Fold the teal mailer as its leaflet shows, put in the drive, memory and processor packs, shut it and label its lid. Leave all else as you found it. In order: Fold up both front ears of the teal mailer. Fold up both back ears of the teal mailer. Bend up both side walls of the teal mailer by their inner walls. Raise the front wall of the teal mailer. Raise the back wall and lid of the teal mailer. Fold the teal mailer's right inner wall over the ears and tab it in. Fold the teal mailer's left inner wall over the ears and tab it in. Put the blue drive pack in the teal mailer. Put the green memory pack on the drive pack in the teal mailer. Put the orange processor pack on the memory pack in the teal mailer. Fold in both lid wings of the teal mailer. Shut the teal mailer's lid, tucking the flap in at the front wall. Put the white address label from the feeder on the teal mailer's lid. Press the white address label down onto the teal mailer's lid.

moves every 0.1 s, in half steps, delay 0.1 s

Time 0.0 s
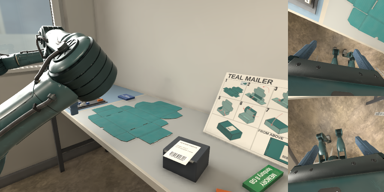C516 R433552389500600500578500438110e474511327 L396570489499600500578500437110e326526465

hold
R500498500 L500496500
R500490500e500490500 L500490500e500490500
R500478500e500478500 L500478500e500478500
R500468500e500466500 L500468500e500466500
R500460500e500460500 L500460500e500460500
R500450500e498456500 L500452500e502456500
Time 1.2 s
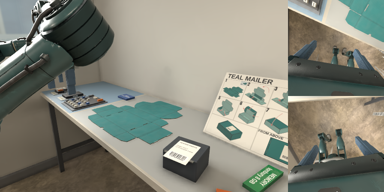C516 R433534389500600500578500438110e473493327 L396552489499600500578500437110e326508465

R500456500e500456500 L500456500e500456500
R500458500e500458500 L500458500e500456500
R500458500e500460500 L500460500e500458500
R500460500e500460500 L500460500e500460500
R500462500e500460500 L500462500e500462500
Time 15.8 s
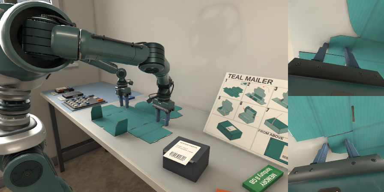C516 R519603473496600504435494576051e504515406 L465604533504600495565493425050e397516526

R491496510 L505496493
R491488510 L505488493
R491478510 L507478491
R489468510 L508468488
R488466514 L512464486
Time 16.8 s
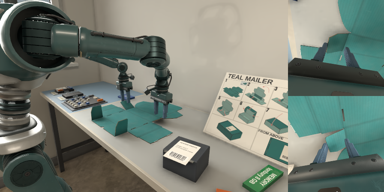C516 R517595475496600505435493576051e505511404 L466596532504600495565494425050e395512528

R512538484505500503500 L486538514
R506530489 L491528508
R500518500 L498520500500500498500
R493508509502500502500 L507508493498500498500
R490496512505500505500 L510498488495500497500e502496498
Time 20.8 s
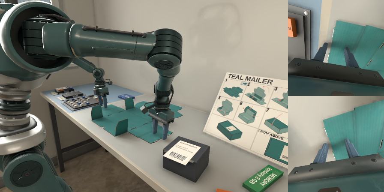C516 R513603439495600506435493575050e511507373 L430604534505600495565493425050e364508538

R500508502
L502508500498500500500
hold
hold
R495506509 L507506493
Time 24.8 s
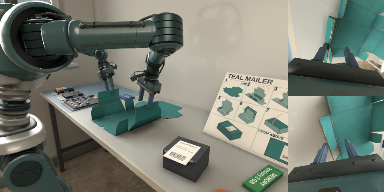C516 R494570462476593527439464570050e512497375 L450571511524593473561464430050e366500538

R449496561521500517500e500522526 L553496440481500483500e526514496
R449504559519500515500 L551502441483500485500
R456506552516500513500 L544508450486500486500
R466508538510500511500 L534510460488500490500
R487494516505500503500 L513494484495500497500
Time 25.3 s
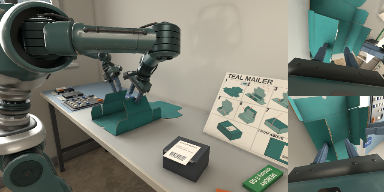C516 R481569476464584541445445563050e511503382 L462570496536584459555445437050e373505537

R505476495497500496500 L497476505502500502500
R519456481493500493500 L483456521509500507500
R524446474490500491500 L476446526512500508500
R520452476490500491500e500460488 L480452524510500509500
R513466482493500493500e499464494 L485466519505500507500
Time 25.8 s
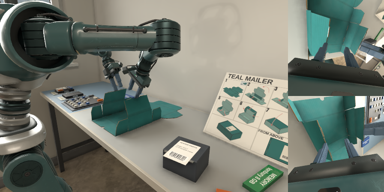C516 R483560474467587538443450565050e512496379 L460561499533587463557450434050e370498538

R509482490e499482496 L492482512503500504500e494482501
hold
hold
hold
R497504507490516500540 L489502498506512501540
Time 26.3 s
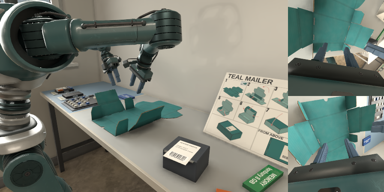C516 R485557472469588536442453566050e512494379 L458558501531588465558453433050e369496538

R492508513482536501540 L479502493514524500540
R487512520474552502540 L466504491520538501540
R482516523470562503539e489470565 L458506491524548500538
R480518528468568503500e484470574 L456508489527554502500
R479520530470570505500e480478574 L456510489527554502500
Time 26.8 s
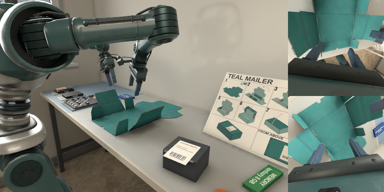C516 R482560476479594528469466589079e510490389 L452559499522593470538463415080e369494538

R477526532473572509500e476490577 L457510487524556500500
R474530537476572512500e475500571 L459514487524556500500
R465536542482572515500e475512567 L461516486524556500500
R461544545487572516500e474520563 L465518486523556502500
R458558550491572518500 L467522485519558503500
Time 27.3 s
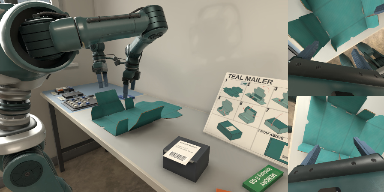C516 R475567485486598516533489594100e504488408 L441562496511598484490485402100e369492537

R458572550494568515500 L471530485517560503500e518498497
R467592534498550511500 L473544484515560504500e522506496
R483604519499528506500 L479558483513558504500e530514495
R495604505501512504500 L483574485511548504500
R500592500 L488586488509538503500
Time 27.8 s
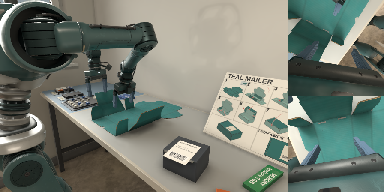C516 R467588495483597519574500567100e497500421 L433572492502600495441498420100e375493537

R500568498 L491592493506524501500
R500544500 L493588497504514501500
R500526500 L496570499502508500500
R500520498e495506505 L498550500
L500526502500500500500
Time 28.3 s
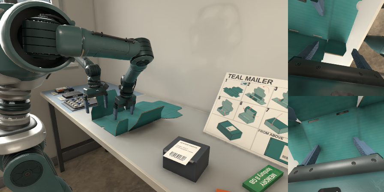C516 R467602495483596520576500565100e495511422 L431593490500600500425500434100e381505535

L502510502
hold
R500520498
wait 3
L503500504
hold
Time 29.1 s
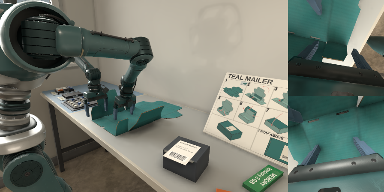C516 R467602495483596520576500565100e494510423 L431597490500600500425501434100e382507534

hold
hold
R502524498 L505502507
R504528499498498500500 L510502512
R504530499 L515498516
L517492517
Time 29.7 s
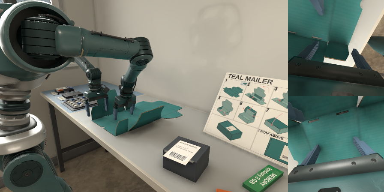C516 R467602495483596520576500565100e494511423 L432597491501600500425501434100e382507534

L520482521e502478502
L522472523
L529468526500498500500
L533472529
L538476532
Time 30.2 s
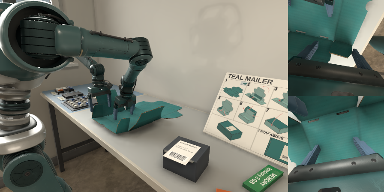C516 R467602495483596520576500565100e494511423 L437590496499600499425499434101e382502535

L542482534
L546490535
L546498535
L545506537
L542516535
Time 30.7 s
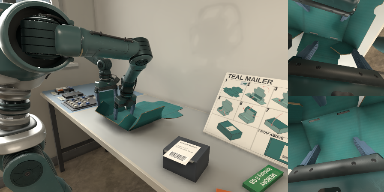C516 R467602496483596520576500565100e494511423 L445586501499600499425498434101e385500534

L536524531
L526528524
hold
L503526508
L501524504
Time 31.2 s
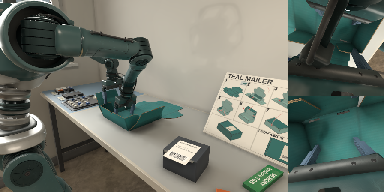C516 R467602496483596520576500565100e494511423 L452586507499600499425498434100e388502532

hold
hold
R505502493498498500460
R509470490498498500460
R510426488500498500460
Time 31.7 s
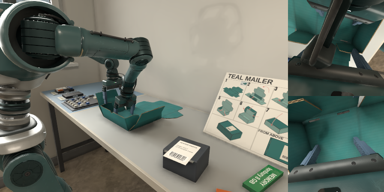C516 R468602495483597519576501565092e495509422 L453586508499600499425498434099e388502532

R505392483502498500463e529422469
R491388471e525412465 Le498500500
R473404458
R446444444
R427490437
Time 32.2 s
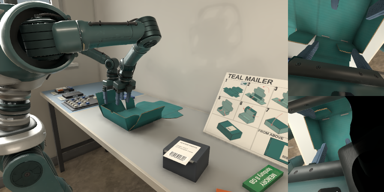C516 R465577487483596520575499566050e501490413 L453586508499600499425498434099e389501532

R432544457496500503500e491506518
R449582484e482538537
R475598508496500503500e480562540
R497590521e481564532
R519566529498502502500
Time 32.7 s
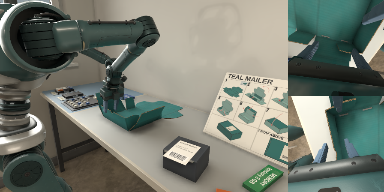C516 R452592480482597518575502566050e498499420 L453586508499600499425498434100e389501532

R531546529
R526534522
R516536513
R505532505 L496512499
R505528503 L498502502
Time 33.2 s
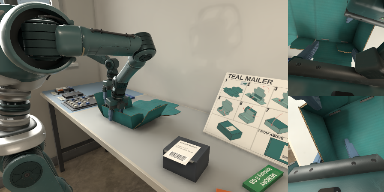C516 R456602485481597518576503565050e496507421 L453587508499600499425499434099e389501532

R505528503 L512482514
L532458531
L553458548
L565476560500502500500
L570502567e547512476
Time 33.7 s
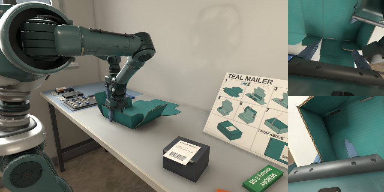C516 R456603486483597519576501565049e496507422 L460579514500600500425500434100e392500531

L565528562e552526471
L551560548e547540468
L534582535
L519580519
L508566509
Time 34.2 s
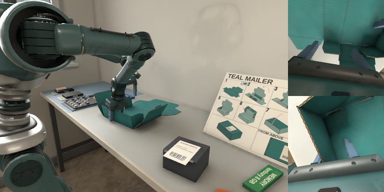C516 R457603486483597519576500565049e496506422 L472590527500600500425500434100e403510523

L505538505
hold
hold
hold
hold
hold
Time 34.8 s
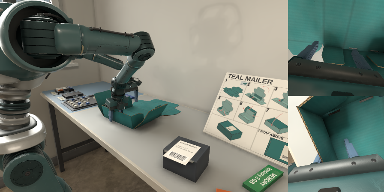C516 R457603486483597519576500565049e496506422 L473596527501600500425501434100e404513522

L502506502
L503508504
hold
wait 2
L499496506500496502500
L496488511500492502500
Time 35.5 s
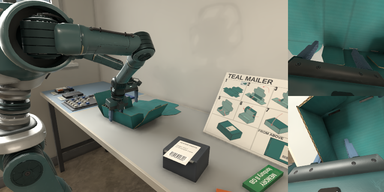C516 R457603486483597519576500565049e496506422 L473596527500600500425501434100e404513522

L489490520498486500500
L488498522498482500500
L491512518
L497520509500496500500
L501518506500498500500
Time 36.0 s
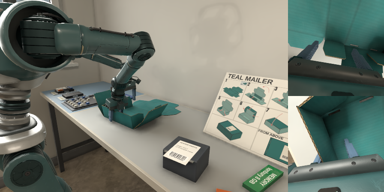C516 R457603486483597519576500565049e496506422 L470596530500600500432500427100e401512524

hold
L502506502
hold
hold
L498506498
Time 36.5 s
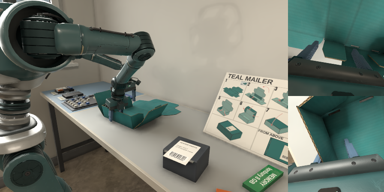C516 R457603486483597519576500565049e496506422 L470597530500600500433501426100e401513523

L493506493
L490502489
L488496486e488480512
R502528500 L487484484e484474515
L485474482
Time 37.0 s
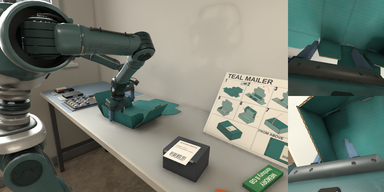C516 R457603486483597519576500565049e496506422 L467595527501600501433501426101e399510526

L480472477
L475474474
L474478468
L472484466
L471490462495502505500
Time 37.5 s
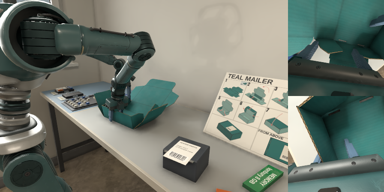C516 R457603486483597520576500565049e496506422 L462588521501600501433502426101e394505530

L471498462491500508500
L471506460489500510500e494496503
L469512461489500510500e494500503
L472518468e492504503
L478520477493500507500e498508500
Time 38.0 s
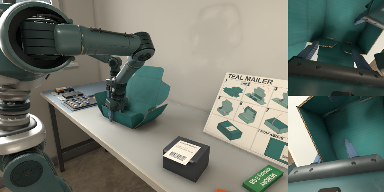C516 R457603486483597520576500565049e496506422 L455586511498600498433497426100e390502532

L486520488
hold
hold
hold
L493516497496500503490
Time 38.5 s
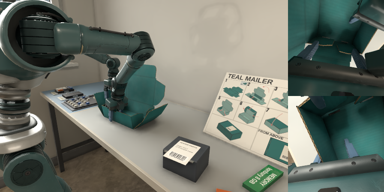C516 R457603486483597520576500565049e496506422 L453586509498600497433496426100e389502532

L489518494498500502500
L491520495500500500500
R502522500 L496520499502500498500
R504500501495496505500 L498526500502500500500
R506468501495494505500 L498530502
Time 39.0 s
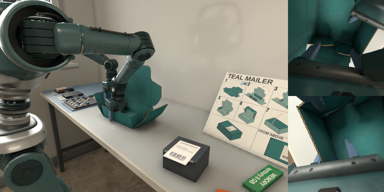C516 R457603486483597519575501566051e496506422 L452588508501600500433501426089e388502532

R512424500497496507500 L498530502
R520392497499500506500e527434465 L496528501495500505500e506514497
R533384488497508509500e529428455 L494528501
R547388480496518511500
R563402467494532515500
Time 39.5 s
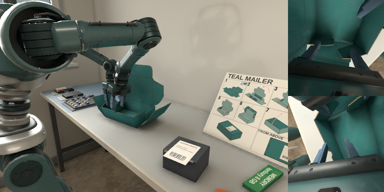C516 R463578483478596518578507562050e503492412 L453588509503600502433503426089e388501532

R576426455493542519500
R586448447491552522500e532478397
R594466442492560524500e525486394
R597478439492562526500
R600486441493564530500
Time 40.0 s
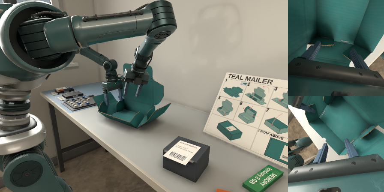C516 R483565470470592524594524524050e509487391 L453588509503600502433503426089e388501532

R600494445496562535500
R601502451498562539500e500528415
R602510455503560544500e496534426
R603520459508560547500
R597536463512556545500
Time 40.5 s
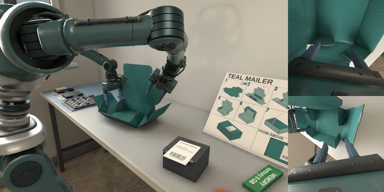C516 R512564456457577547574560470050e511497363 L453588509503600502433503426089e388501533

R586556469511550541500e491572471
R560582480507534529500e488584490
R529604491503518516500e488590510
R496612513501508506500e486586523
R471602533
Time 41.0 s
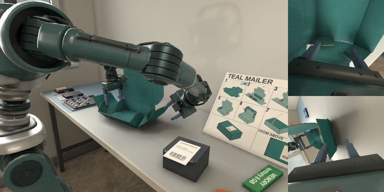C516 R524585452455563563547577457050e508518363 L453588509503600502433503426089e388501532

R455570544
R453534546
R457492546
R461464543502502498500
R461454545504504497500
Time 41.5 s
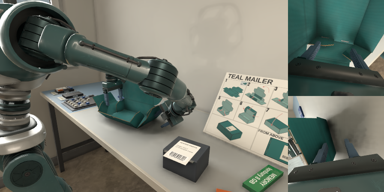C516 R512591463456563564548577457050e507522366 L453588509503600502433503426089e388501532

R458462550504506497500e506476499
R453472557505508495500e508478511
R449482557503508493500
R456498552495510485500
R464506549489510473500
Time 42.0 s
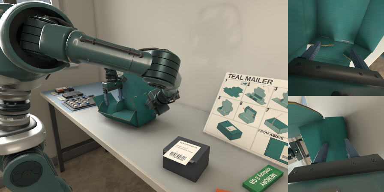C516 R500584474466565568550573454050e510516370 L453588509503600502433504425090e388501533

R473512535485508468500
R485514521483506468500e508406584
R494518511483504472500
R496518511486502478500
R495520509487502482500
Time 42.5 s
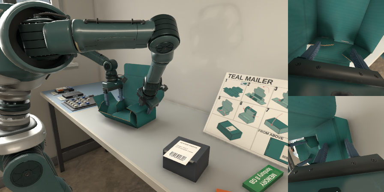C516 R497585478488578561563554444050e511497385 L453588509503600503433504425090e388501532

R496520511487502482500
R498524511487504480500
R498532512483504472500e498552512 Le504516497
R500540514480504463500e493556532
R502550512477504459500
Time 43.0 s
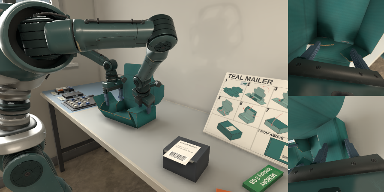C516 R497586479506584553570534437051e510496391 L453588509503600503433504426090e388502532

R504560512473504460500
R504564512474502466500
R505506507498500500500e500502500 L505506505498500500500
R505508505502500510500e505500483
Re499502504
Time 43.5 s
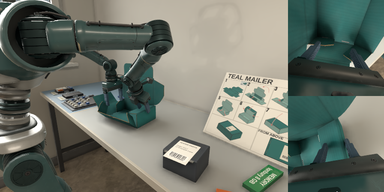C516 R497587480522586547574517435051e509499397 L453588510505600504433506426089e388501532

hold
R500506502
hold
R502506502500500500500
hold
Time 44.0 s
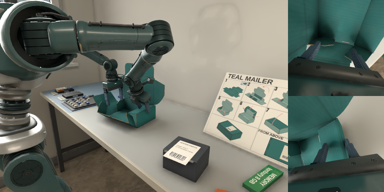C516 R497587481523586546574515434050e509499397 L453588510504600503433505425090e388501533

hold
hold
hold
L498514500
R504504499 L498516500
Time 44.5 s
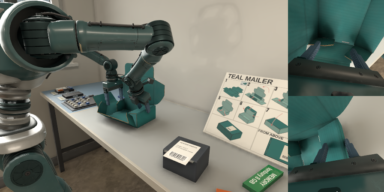C516 R497587481523586546574516435050e509499397 L453588510504600503434505425090e388501533

R501492496 L498518500
R500474488498498498500 L498520500
R500448478498492498500
R505430471496484499500
R511420470491468497500e505438444
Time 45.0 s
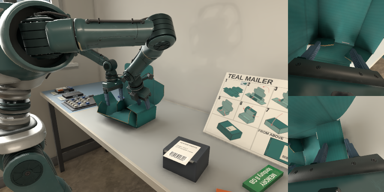C516 R496579477522586546577514437050e510495393 L453588510505600504433506426089e388501533

R513420471487452494500e501436443
R505428483485440492500e497452458
R493440495483432493500e497470472
R479456508483428493500 L498512500
R470470513483428493500 L498500500
